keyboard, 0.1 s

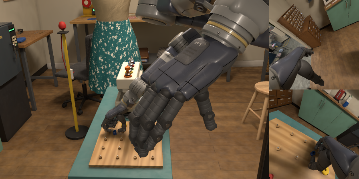R -115 642 1029, -1 99 -13, -99 0 10, 16, tips 17 25 106, 17 68 108, 7 44 74, -10 40 66, -22 39 60. L 51 210 336, 0 100 0, 95 0 31, 96, tips 15 12 123, 21 -106 124, 4 -106 125, -13 -107 122, -28 -104 102. Base. Camera 661, -2 39 92, 100 4 0

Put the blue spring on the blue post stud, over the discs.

R> x3 index 0 -3 0
